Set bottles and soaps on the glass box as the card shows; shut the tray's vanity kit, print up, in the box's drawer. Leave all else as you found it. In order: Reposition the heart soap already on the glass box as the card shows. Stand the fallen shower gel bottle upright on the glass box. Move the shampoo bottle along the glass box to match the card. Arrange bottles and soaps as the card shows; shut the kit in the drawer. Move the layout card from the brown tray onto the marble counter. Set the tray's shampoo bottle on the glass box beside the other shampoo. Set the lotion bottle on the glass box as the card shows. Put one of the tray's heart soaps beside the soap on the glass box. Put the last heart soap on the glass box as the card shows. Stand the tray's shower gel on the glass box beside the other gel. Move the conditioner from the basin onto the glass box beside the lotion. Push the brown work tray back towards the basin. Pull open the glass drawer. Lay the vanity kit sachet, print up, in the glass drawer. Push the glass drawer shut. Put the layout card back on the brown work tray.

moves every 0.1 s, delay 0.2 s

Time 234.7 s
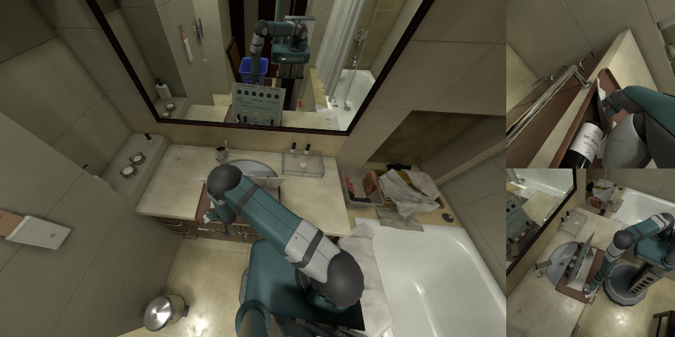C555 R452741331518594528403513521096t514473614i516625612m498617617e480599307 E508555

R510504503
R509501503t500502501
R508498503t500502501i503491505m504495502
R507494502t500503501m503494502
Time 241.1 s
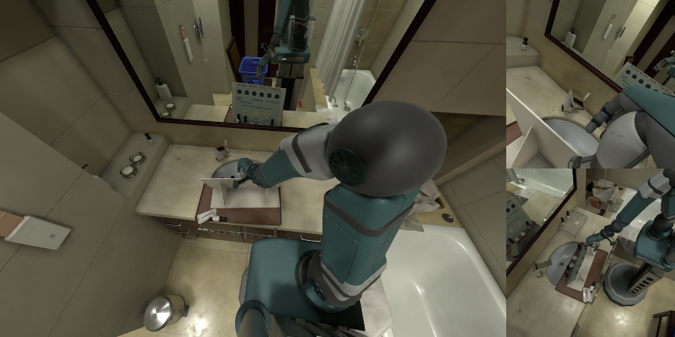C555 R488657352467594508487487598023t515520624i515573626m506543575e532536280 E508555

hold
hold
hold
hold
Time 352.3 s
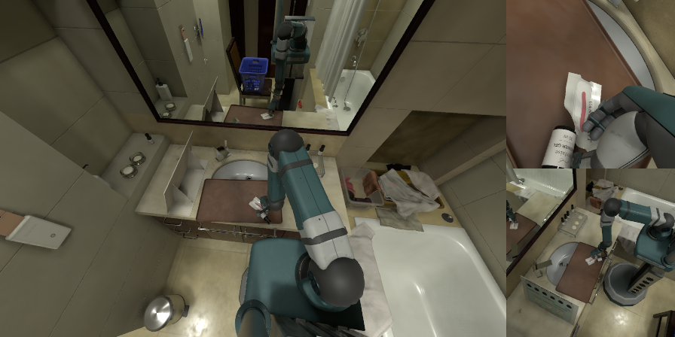C555 R517739341508597478470523593030t516524625i521571625m504569626e523593334 E508555

Ri501522501
hold
Rt500500499m500507501
Ri501521501
Ri502521502
hold
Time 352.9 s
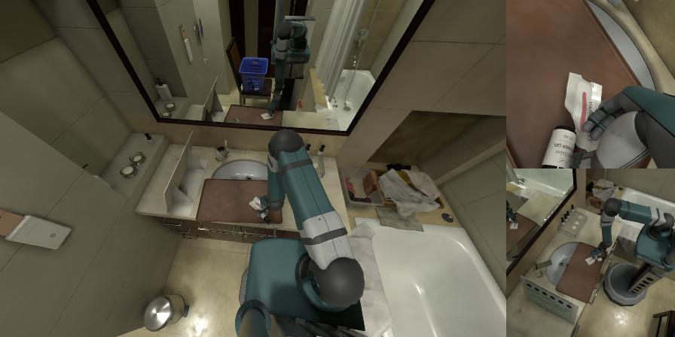C555 R517739341508597478470523593030t515524624i521570625m504569625e523593334 E508555

Ri502520502
Rt500500501
hold
hold
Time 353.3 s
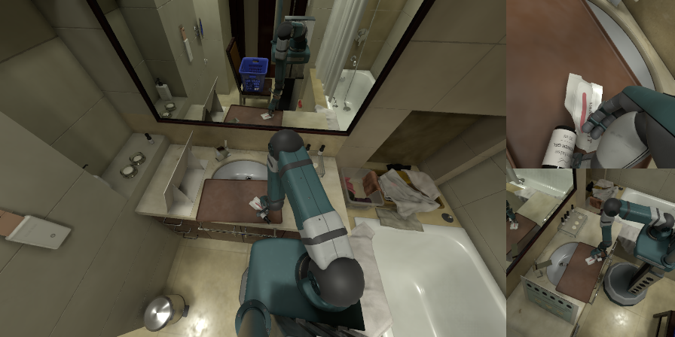C555 R517739341508597478470523593030t515524624i521569626m504571625e523593334 E508555

Rm499504502
hold
hold
Rm500503503
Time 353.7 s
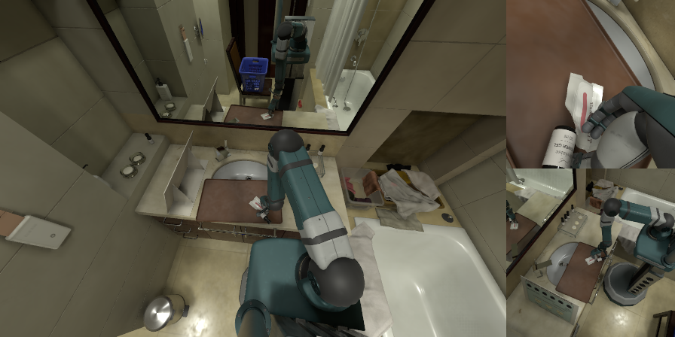C555 R517739341508597478470523593030t515525625i521569626m504571625e523593334 E508555

hold
hold
Ri503521502m500503502
hold
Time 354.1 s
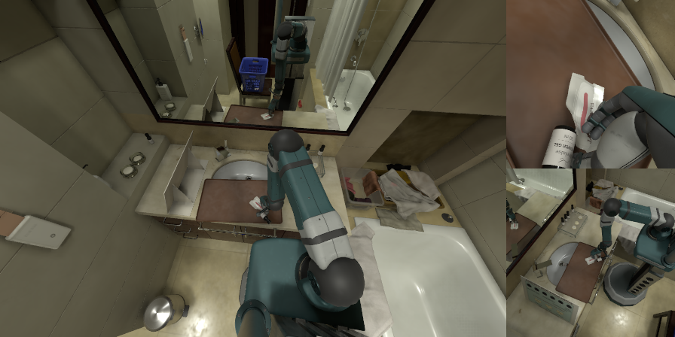C555 R517739341508597478470523593029t515525625i521569626m504570626e523593334 E508555

hold
Ri502522501
Rm499504502
hold
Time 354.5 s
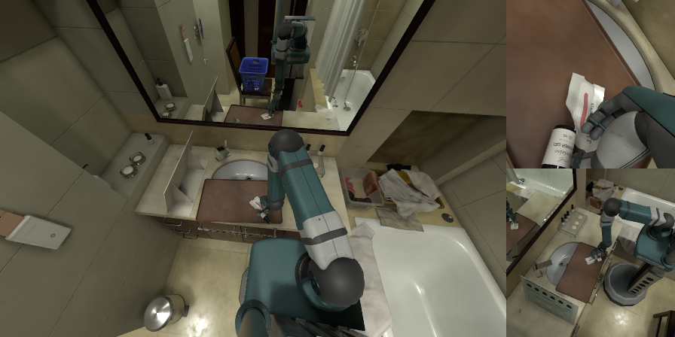C555 R517739342508597478470523593029t515524625i521568626m504569626e523593334 E508555

hold
hold
Rt500501499i502521501m499502501
R504513497494498497500
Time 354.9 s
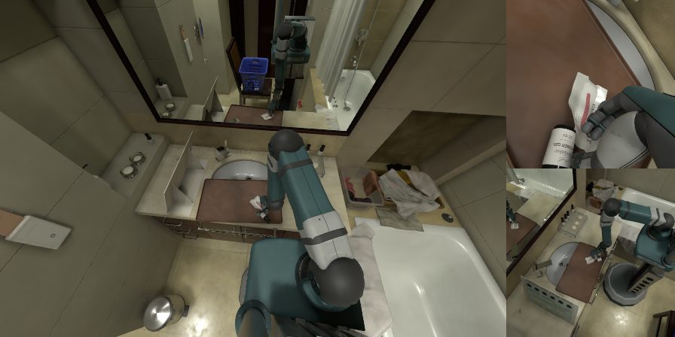C555 R517739341508597478470523593029t515524625i521569625m504569626e523593334 E508555

R503511499491495495500t500502500i502518502m500501501
R503510500488493494500t500503500i500503501m500499500
R503510500487491493500t501512498i500493499m500496499
R503509499487490493500t501519495i499488497m500494498
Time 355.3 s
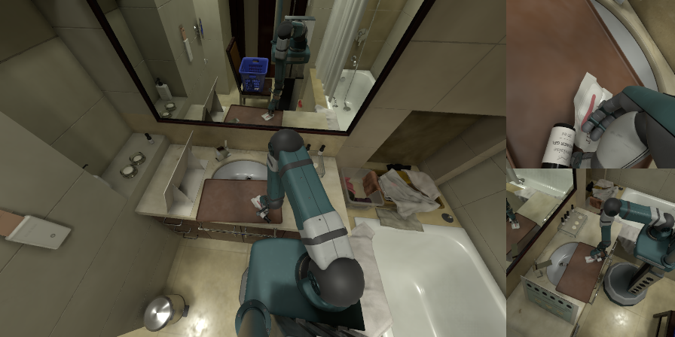C555 R517738342514595472466531589026t515526624i521568625m504567625e523591333 E508555

R504508497487490494500t502521493i500487497m501493498
R503506499487490494500t500508498i500496500m500498500
R502505500487490495500t499486504i501508503m500506503
R501505500489492496500i501512504m500510504
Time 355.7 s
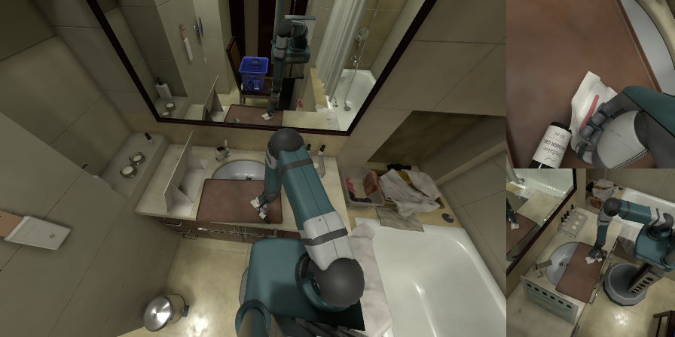C555 R518739342525589461459546579000t517544619i521556622m504558622e523592332 E508555

R501506499i501514504m500512505
R501507498i501514504m500514505
Ri500516503m500515505
Ri500517503m500517505
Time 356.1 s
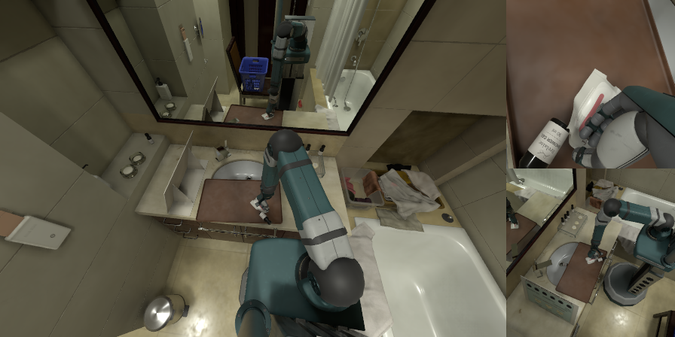C555 R518739343532583455454555570013t515529624i521558623m504557622e522593333 E508555

Ri500518503m500518505
Ri501518504m500519505
Ri501519504m500519505
Ri501520504m500520505
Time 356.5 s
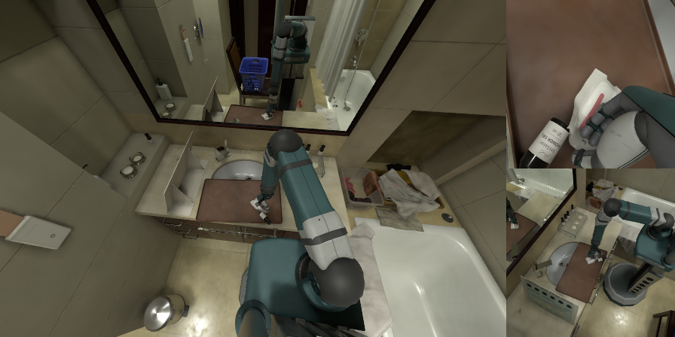C555 R518739343532584455454555570016t516528624i521560624m504560623e522593333 E508555

Ri501521503m500520505
Ri501521503m500521505
Ri501522503m500521505
Ri501523503m500522504
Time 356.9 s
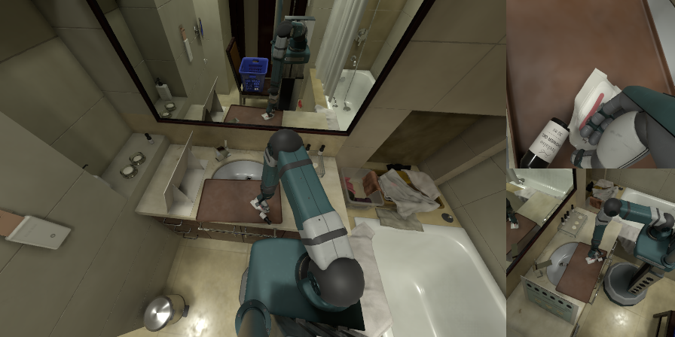C555 R518739343532584455455555570017t516528624i521561624m504561624e522592333 E508555

Rm500523504
Ri502524503
Ri502524503m500523504
Ri502525503m500524504
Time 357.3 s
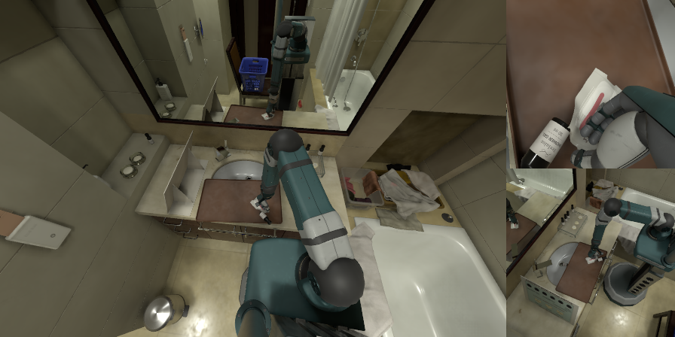C555 R518739343532584455455555570019t516528624i521562624m504562625e522592333 E508555

Ri502525503
Ri502526503m500524505
hold
Ri502526502
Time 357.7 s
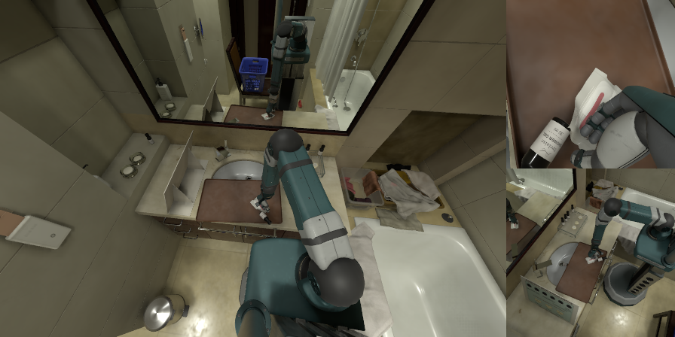C555 R518738343532584455455555570020t516528624i521563625m504564625e522592333 E508555

Rm500524504
Ri502527501
hold
hold
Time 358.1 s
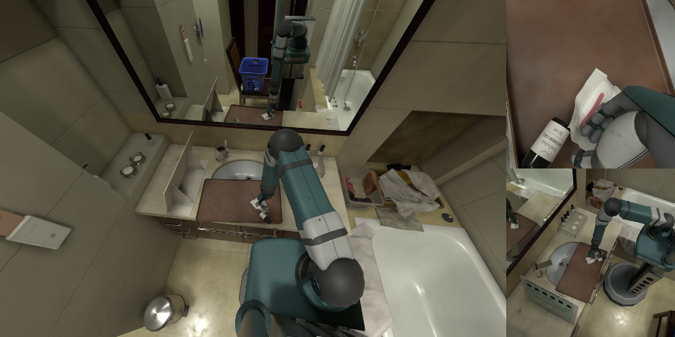C555 R518738343532584456454555570020t516528624i521563625m504564625e522592333 E508555

Ri502527502m499524505
hold
hold
Ri502527502
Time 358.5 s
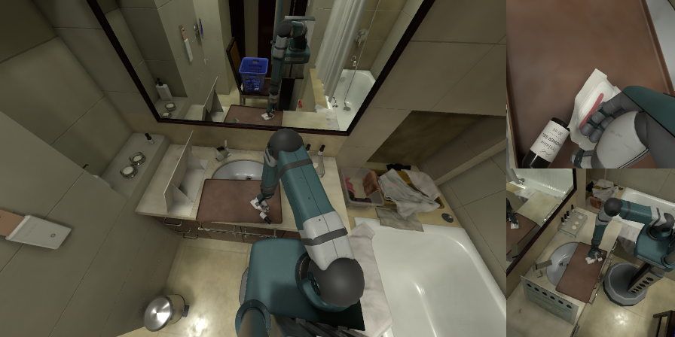C555 R518738343532584456454554570021t516528624i521564625m504565625e522592333 E508555

hold
hold
hold
hold
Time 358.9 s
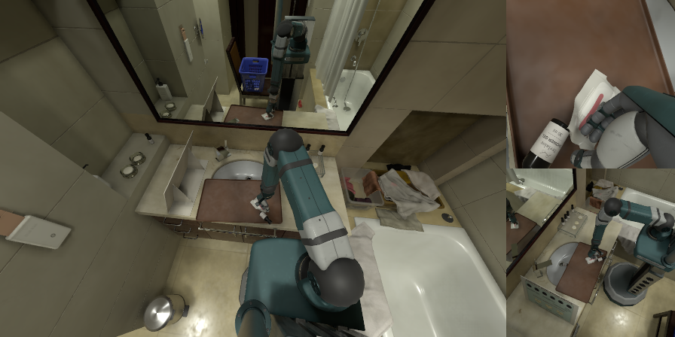C555 R518738343532584456454554570022t516528624i521565625m504566625e522592333 E508555

hold
Ri502527502
Rm499522504
hold
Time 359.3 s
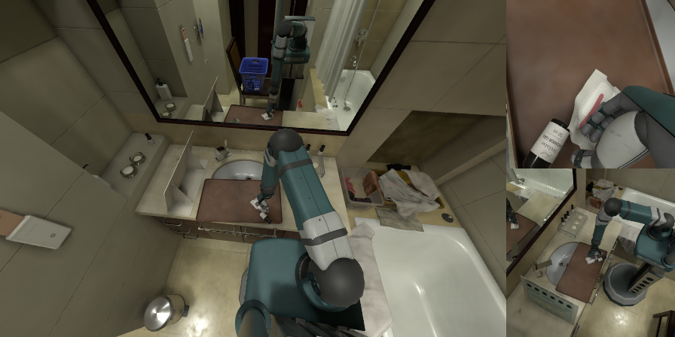C555 R518738343532584456454554570022t516528624i521565625m504566625e522592333 E508555

Ri503528501
hold
hold
Ri502529501
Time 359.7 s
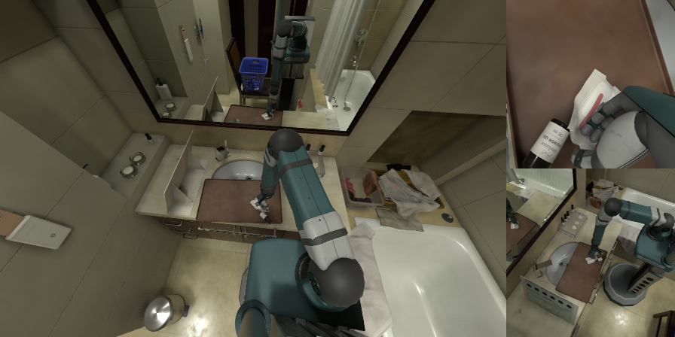C555 R518738343532584456454554570022t516528624i521564625m504566625e522592333 E508555

hold
Rm500521504
hold
hold
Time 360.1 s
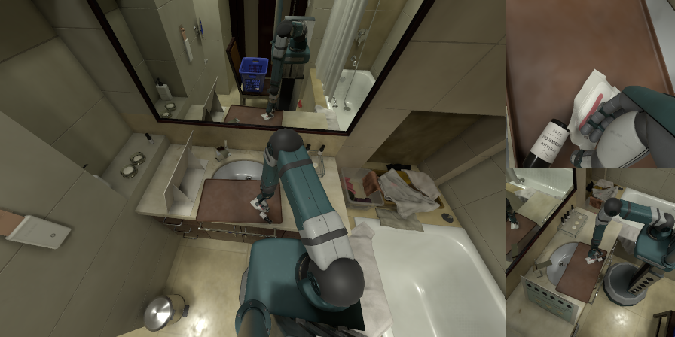C555 R518738343532584456454554570022t516528624i521565625m504566626e522592333 E508555

hold
R501512498
hold
Rm499520504
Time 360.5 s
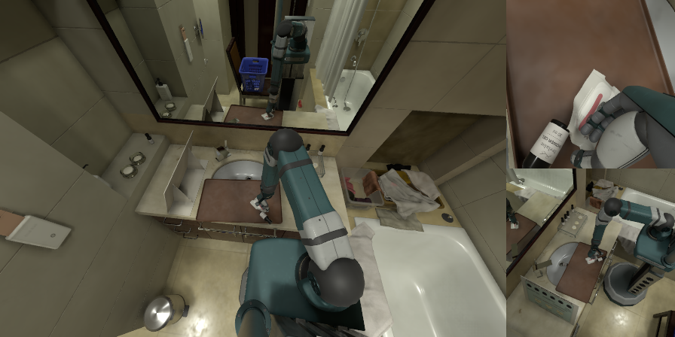C555 R518738343532584456454554570022t516528624i521565625m504566626e522592333 E508555

hold
R501509498502499500500
R501506499507499502500
R501504499510499503500i502528501m500518504
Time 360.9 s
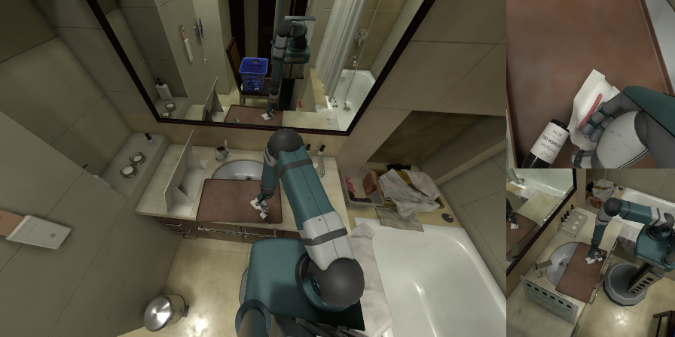C555 R518738343532584456454554571022t516528624i521565625m504566626e522591333 E508555

R501504500511498503500
R501504500511498503500i502524501m500512503
R500504500512499503500i502521501m500509502
R501505500512499503500i502519500m500505501
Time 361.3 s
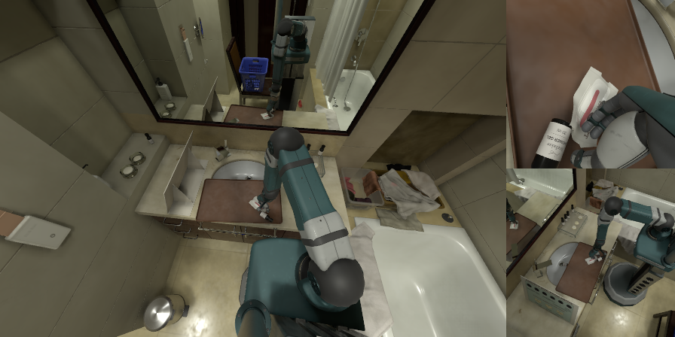C555 R518737342528592473450538578030t516528624i522572627m504575628e522589332 E508555

R501505499512499503500i501515500m500501500
R502504499512499503500i501513500m500497500
R502503499512499503500i500510500m500492498
R501503503508500502500i500506500m500489497
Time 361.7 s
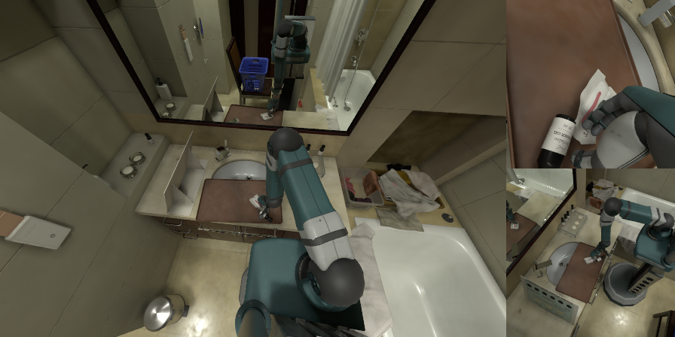C555 R518737342524596488448523582034t516528624i522576627m504579629e522592332 E508555

R500502507i500501500m500490497
R499502510i500497500
R498502511i500495500m500497499
R498502512i499494499
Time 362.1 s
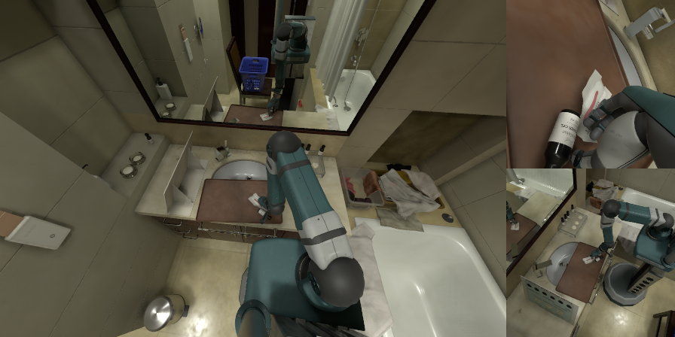C555 R518738344522598497447514584029t516528624i522578627m504567626e522594333 E508555

R499502512i499495499
R499502512i499495499
R498502510i500496499
R498502511i500497500
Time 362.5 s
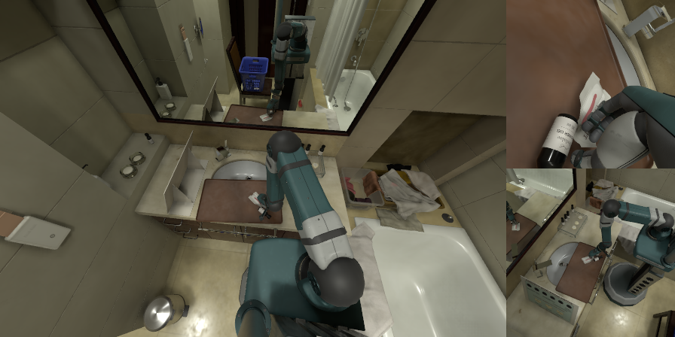C555 R517738348522598497447514584024t516528624i521570626m504566625e522594333 E508555

R498502511i500498500
R498503511
R498503511
R498502510
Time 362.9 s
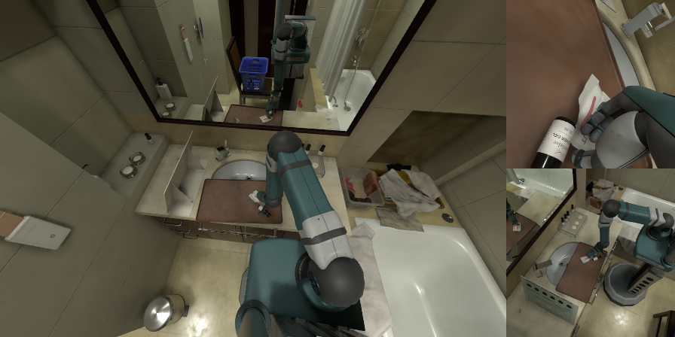C555 R516739353522598497447514584021t516528624i521563625m504566625e522595333 E508555

R498502511i500505501
R498502511i500506501
R498502510500501500500i500507502
R499502507i501508502
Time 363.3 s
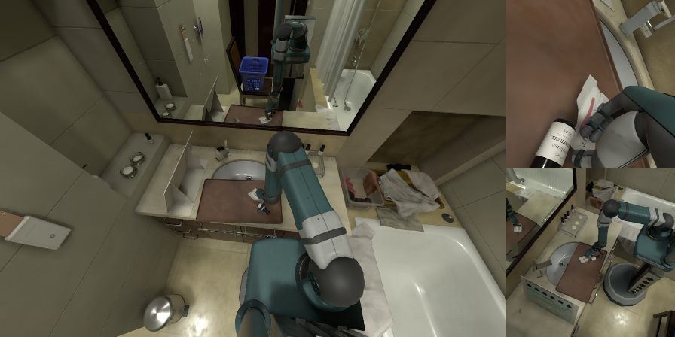C555 R514739357522598497447514584019t516528624i521560624m504566625e522595333 E508555

Ri501509502
Ri501510502
R500502501i501511502
Ri501512503
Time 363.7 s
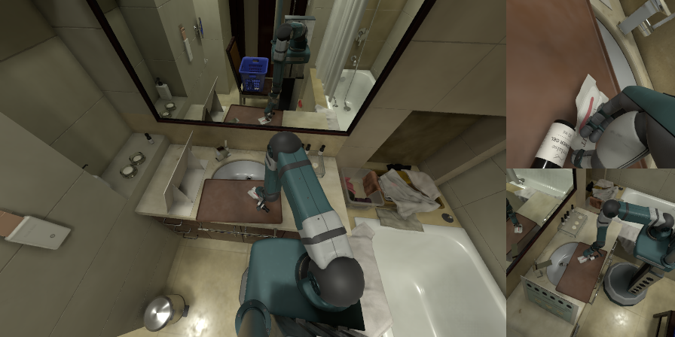C555 R514739359522598497448514584020t516528624i521561624m504566625e522595333 E508555

hold
Ri501512503
R500502500500500500500i501512502
Ri501513502
